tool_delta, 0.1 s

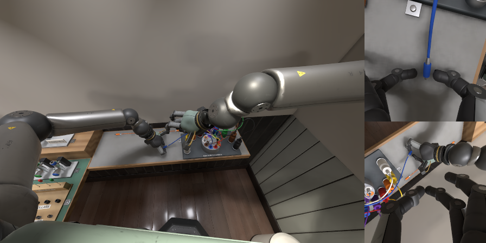R -9 381 325, -48 76 44, -81 -58 12, 0, tips 0 -10 145, 23 41 147, 0 7 146, -23 41 147. L -108 657 410, 37 92 11, 25 2 -97, 24, tips 0 21 129, 23 -102 129, 0 -20 131, -23 -102 130. Base. Camera 1513, 0 72 69, 100 0 0

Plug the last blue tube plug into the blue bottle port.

R500500500500500500501t500500500i500500500m500500500r500500500 L500501501499500500492t500495500i500500500m500505500r500500499 B500500500
